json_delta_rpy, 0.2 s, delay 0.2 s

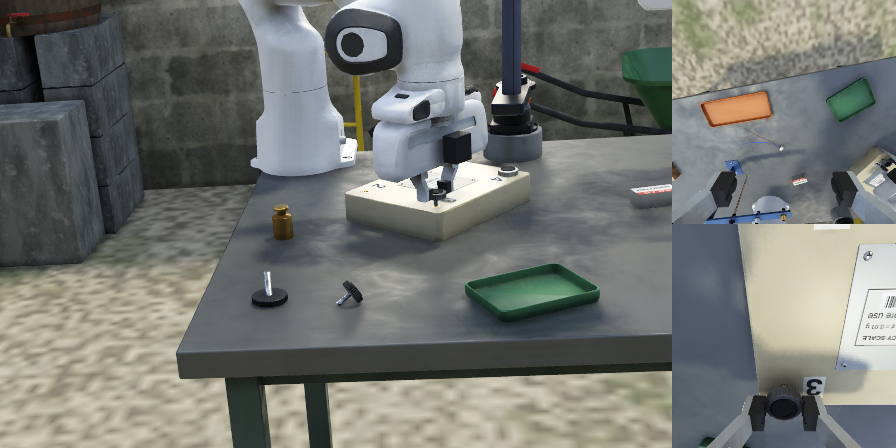R 398 -66 68, 0 0 -100, -86 50 -1, 29. L 623 293 300, 0 0 -100, 0 -100 0, 80. Camera 1753 177 504, -91 -26 -33, -25 97 -8

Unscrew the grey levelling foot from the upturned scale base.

{"right": {"position": {"x": 0.3, "y": -0.7, "z": 0.3}, "rotation": {"roll": 0.4, "pitch": 0.0, "yaw": -11.9}, "grip": 0.55}}
